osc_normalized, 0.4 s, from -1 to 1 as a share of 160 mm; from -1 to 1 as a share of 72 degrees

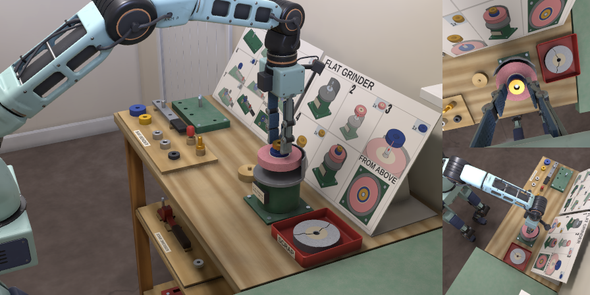R 661 -2 178, 1 0 -100, 2 -100 0, 45. Base. Camera 47 -1066 798, 36 81 -46, 91 -41 -2

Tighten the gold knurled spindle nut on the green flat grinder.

[0.000, 0.000, 0.002, 0.000, -0.001, 0.003, 0.69, 0.000, 0.000, 0.000]
